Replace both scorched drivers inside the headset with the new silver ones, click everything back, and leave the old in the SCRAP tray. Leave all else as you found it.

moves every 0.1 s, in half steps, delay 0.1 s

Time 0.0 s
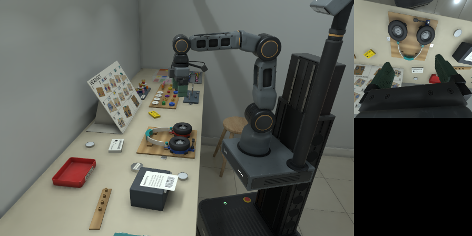C526 R507592502499600500521500402094e591543505

hold
R500496500
R500486500e500486500
R500470500e500468500
R500458500e500456500
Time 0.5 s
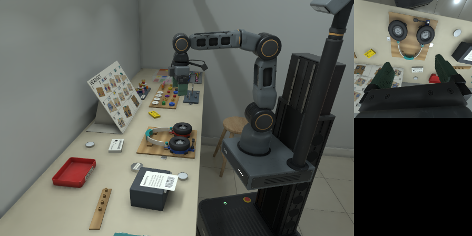C526 R507589502499600500521500402094e591542505

R500448500e500456500
R500448500e500458500
R500454500e500458500
R500460500e500458500
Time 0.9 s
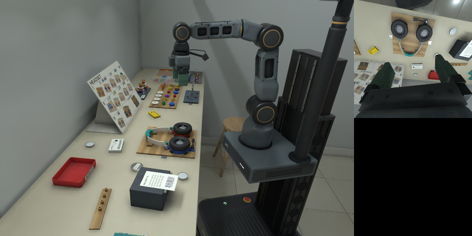C526 R507579502499600500521500402094e591533505

R500460500e500458500
R500458500e500458500
R500456500e500458500
R500458500e500458500
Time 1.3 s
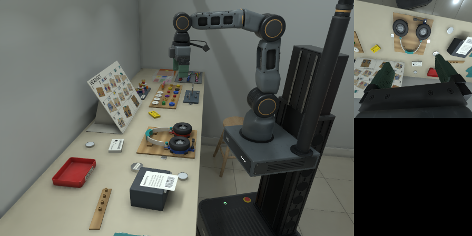C526 R507570502499600500521500402094e591524505

R500460500e500458500
R500462500e500458500
R500468500e500458500
R500480500e500468500
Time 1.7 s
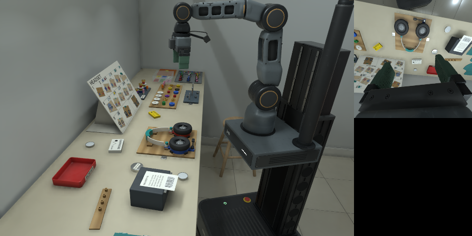C526 R507562502499600500521500402094e591516505

hold
hold
hold
hold
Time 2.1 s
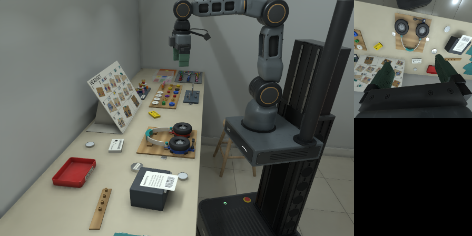C526 R507560502499600500521500402094e591511505

hold
B500500502
B500500508
B500500517
B500500527
B500500536
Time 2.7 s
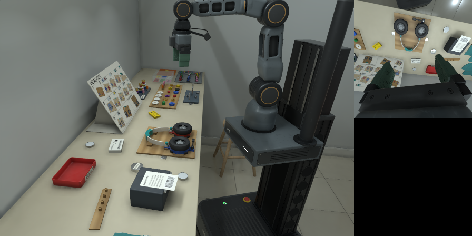C526 R507560499499600500524500403094e592512504

B500500544
R500500498 B500500552
B500500558
B500500564
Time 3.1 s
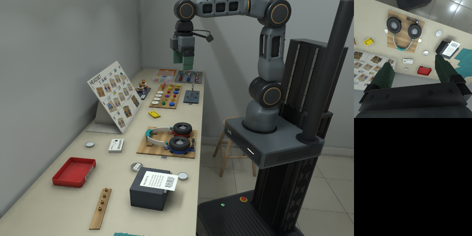C526 R509560487499600500535500406094e592512502

B500500570
B500500575
B500500580
B500500582
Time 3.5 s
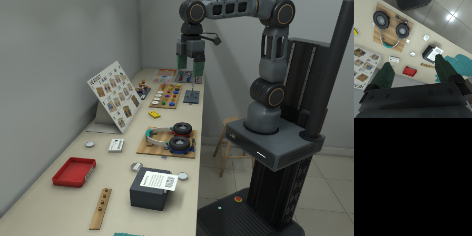C526 R515560466499600500553500415094e594512498

B500500584
B500500586
B500500586
B500500584
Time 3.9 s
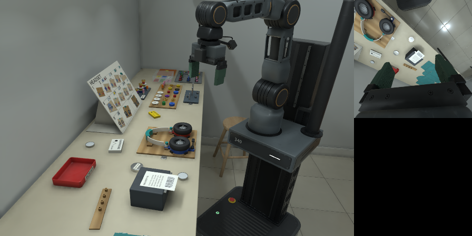C526 R528560444500600500572500431094e597512493

B500500582
B500500580
B500500577
B500500572
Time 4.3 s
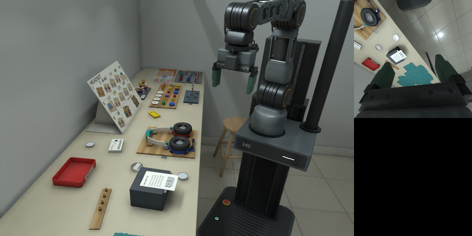C526 R546560425500600500586500450094e601512490

B500500565
B500500558
B500500552
B500500544
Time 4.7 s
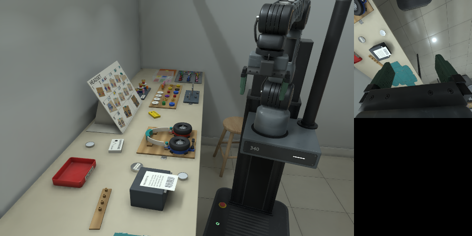C526 R564560414500600500595500467094e605512488

B500500534
R498500500 B500500526
B500500518
R498500500 B500500509
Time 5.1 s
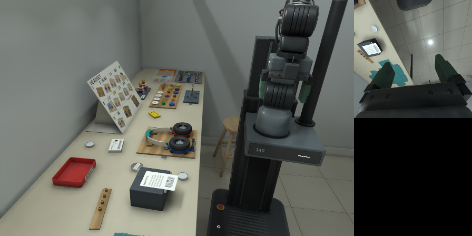C526 R575560409500600500598500478094e608512487

B503500497
B509500483
B518499467
R498500498 B526499453
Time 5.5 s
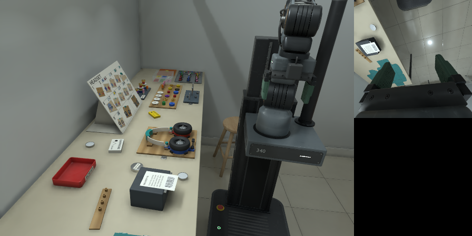C526 R574560408500600499598500478094e607512485

B533498442
B538498434
R498500500 B542497426
B545497424
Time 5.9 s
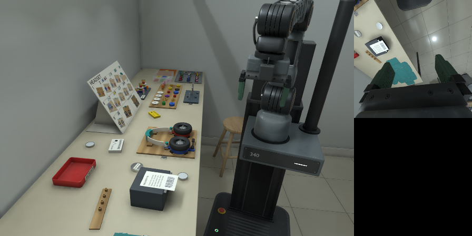C526 R555560403500600499593500463094e600512474

B544497424
B542497430
B537498436
B532498447
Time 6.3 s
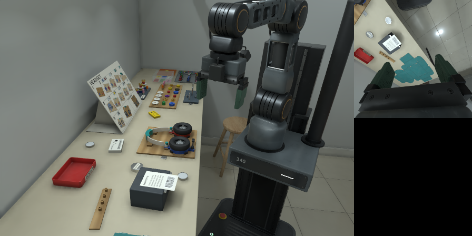C526 R527560401500600500582500443094e587512461

B525499457
R500500500 B517499472
B508499488
R504500499
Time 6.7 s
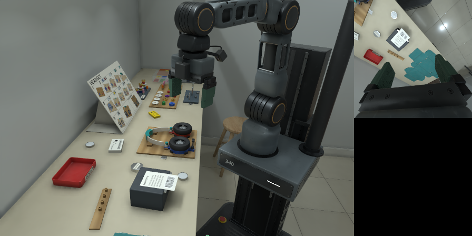C526 R510560403500600500574500433094e578512454

hold
hold
hold
hold
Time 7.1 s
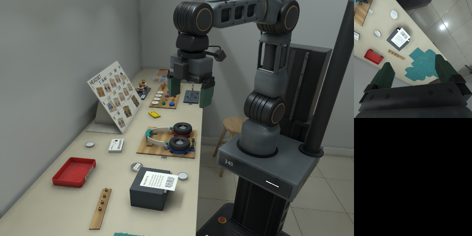C526 R511560402499600500574500433094e578512454

R501500520500498500460
R502500542500494500460
R505498570500490500460
R507498588500488500460
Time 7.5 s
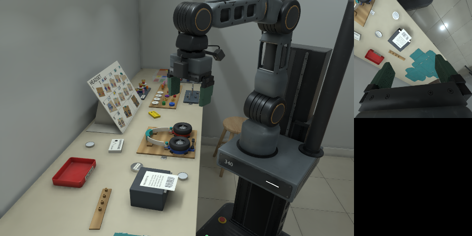C526 R511560407500600500575500434090e580511456

R507500602500486500465
R508502608500486500500
R507506610502486500500
R507510610502486500500
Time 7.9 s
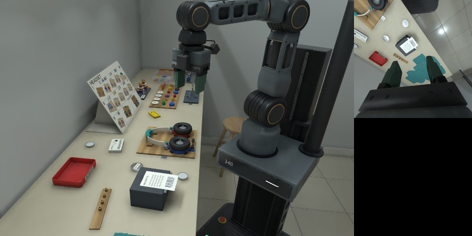C526 R512560427499600499581500442054e590511461

R506518606502484500500
R508528606500484500500
R507540602500484500500
R507552598502484500500
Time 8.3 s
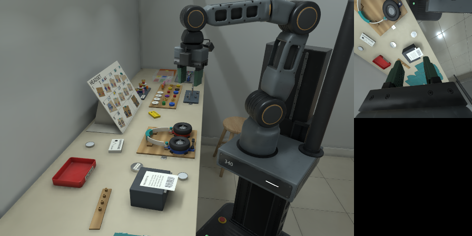C526 R514564449500600499587500451046e598512460

R506564590502486500500
R504572582502486500500
R505582572502486500500
R504592564502484500500
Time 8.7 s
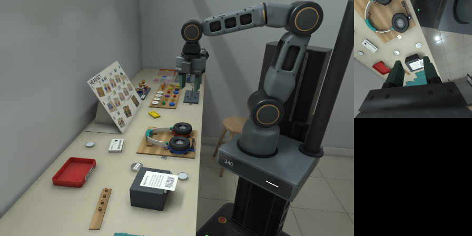C526 R515577468500600499592500461046e597512457

R504598554502484500500
R503600544502484502500
R503604534502486502500
R502610528500486500500
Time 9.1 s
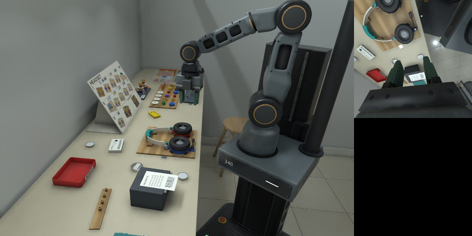C526 R516597480500600499596500471046e589511457

R501608522500484500500
R500606516502484500500
R501602510502486500500
R501590504500488502500
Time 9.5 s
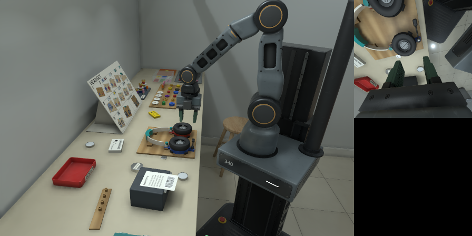C526 R516619485500600500598500482046e574512463

R500566502500492502500
R500544500500494500500
R500522500
hold
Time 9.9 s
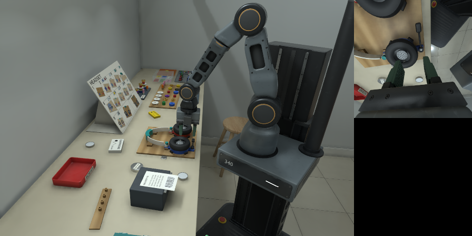C526 R516634486500600500599500489046e561515468

R500500500
R500500500
R498504500
R498518500
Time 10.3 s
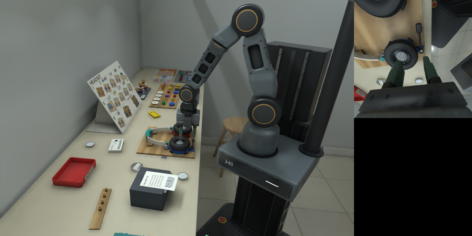C526 R516635486500600500599500489046e560515468

R496534499
R496540499
R500534500
R502526500
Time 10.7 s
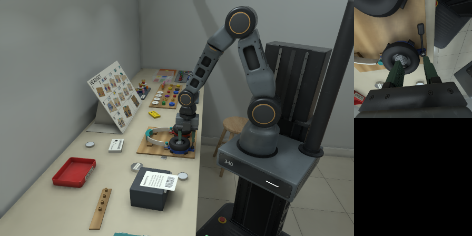C526 R516641486500600500599500489046e555518470

R500518500
R500510500
hold
hold
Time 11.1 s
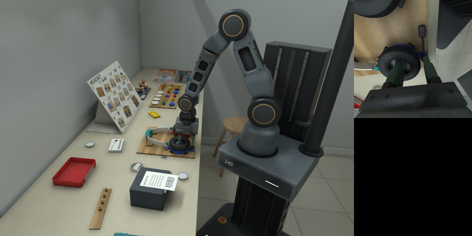C526 R516645486500600500599500489046e551520472

R500498500500500500496
hold
R500500500
hold
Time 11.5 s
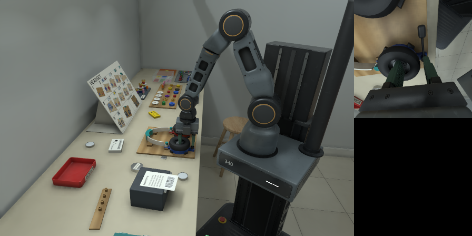C526 R516645486500600500599500489046e551520472

R500500500500500500496
hold
R500500500500500500496
hold
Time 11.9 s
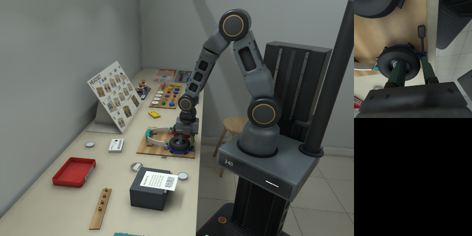C526 R516645486500600500599500489035e551520472

R500500500500500500496
hold
R500500500500500500496
hold
R500500500500500500496
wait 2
R500496500
R500490500
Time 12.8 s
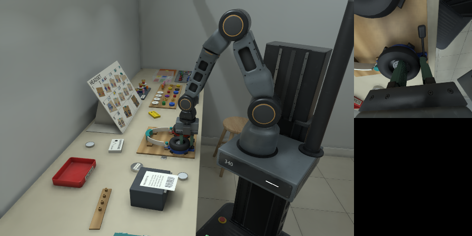C526 R516645486500600500599500489032e551520472

R500486500
R500490500
hold
R500498500
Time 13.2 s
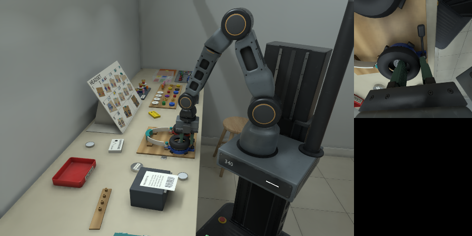C526 R516643486500600500599500489032e553519471

hold
hold
R500480500
R501462506
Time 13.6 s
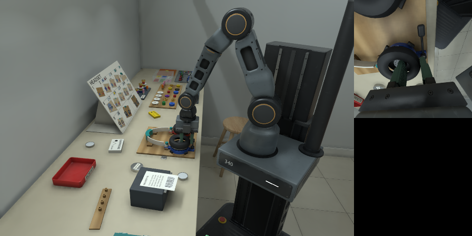C526 R516643486500600500599500489032e553519471

R505458536
R508468570
R510482596500500500500
R512492605
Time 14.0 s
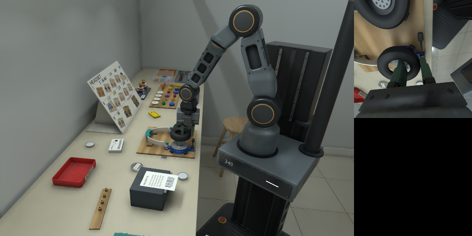C526 R517636493500600499599500489032e560516471

R515498611
R514500609
R514502607
R512502609
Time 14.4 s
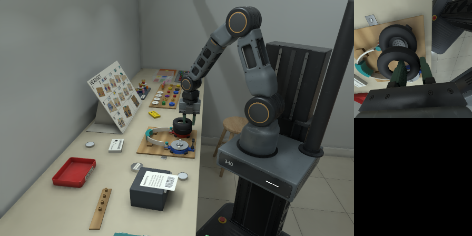C526 R520634515500600499599500489032e559518481

R512502609
R513504611
R514518607
R513534597
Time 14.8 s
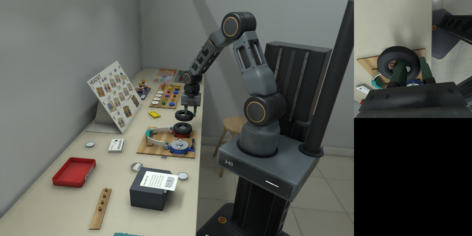C526 R523635538500600499599500489032e558524492

R509556573
R505568548
R501562522
R501546508
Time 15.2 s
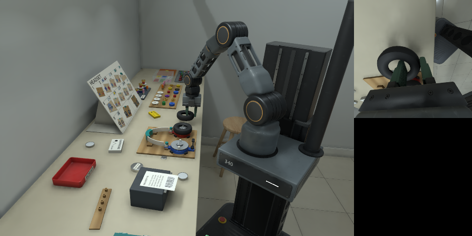C526 R525645554500600500599500489032e555533505

R500530502
R500518500
R500508500
hold
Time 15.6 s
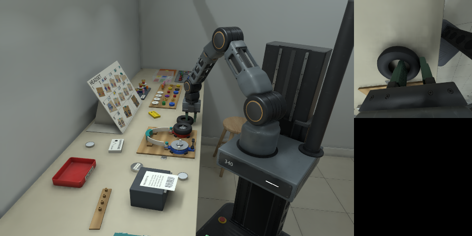C526 R525652555500600500599500489032e553538509

hold
hold
R500502498500500500514
R500500500
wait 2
R500500498
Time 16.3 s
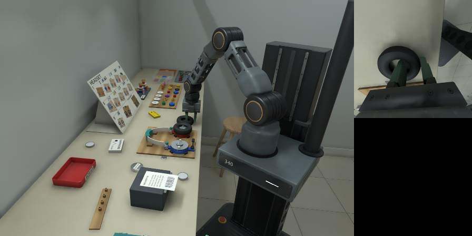C526 R525652556500600500599500489038e553538509

hold
hold
hold
R500480498
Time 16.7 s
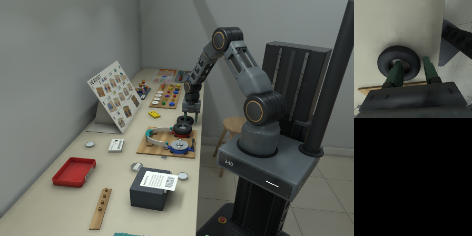C526 R525652555500600500599500489046e553538509

R499458494500500500472
R494442471
R487442441
R479458414
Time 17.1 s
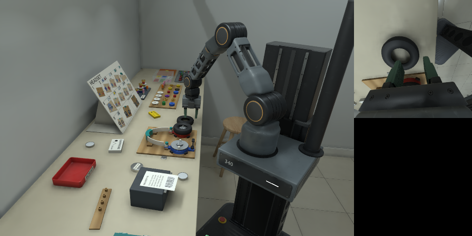C526 R524643551500600500599500489044e555533504

R476478396
R475492390
R475498388
R475500386
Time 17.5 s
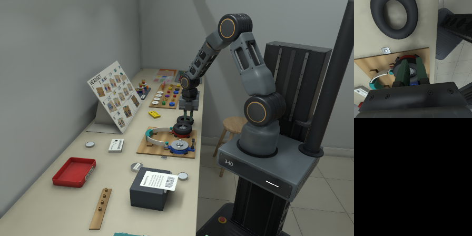C526 R519639530500600501599500489018e555524491

R475502388
R475500388
R475500388
R475500388
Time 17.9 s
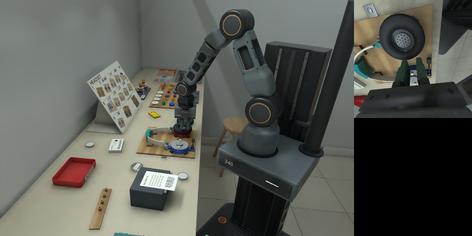C526 R513639503500600501599500489018e554520477

R475504390
R476510396
R478516410
R485522438
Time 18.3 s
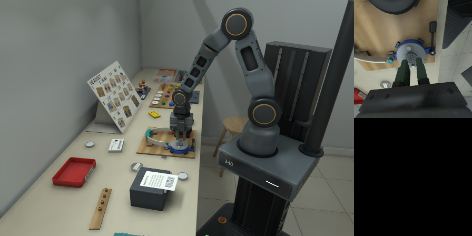C526 R509640484500600501599500489018e552519470

R491526465
R496518484
R497508496
hold
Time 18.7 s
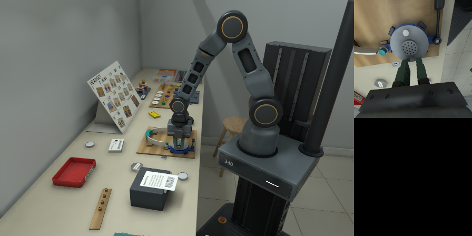C526 R507644477500600500599500489018e548521467

R500500500
R500500498
R500508498
R500514500500502500500
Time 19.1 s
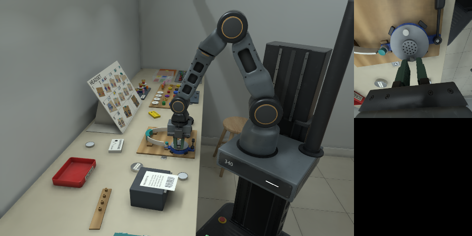C526 R507644477500600500599500489018e548521467

R498516500
R498512500
R500508500
hold
